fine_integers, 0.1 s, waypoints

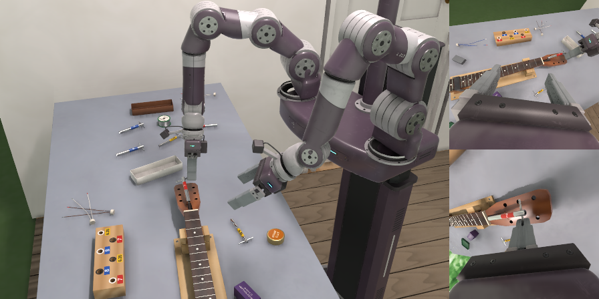R 414 -257 116, 24 30 -92, -40 -83 -38, 3. L 434 55 281, 53 -55 -64, -72 -70 0, 94. Camera 943 836 1039, -42 -71 -56, -85 52 -1
41403,-25724,11555,-26983,6389,-2356,266,43436,5451,28143,23813,-10038,11072,9400

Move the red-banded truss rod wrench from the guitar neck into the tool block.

43541,-24638,12671,-27875,5194,-3123,0,44725,9457,28164,24594,-8883,11417,9400
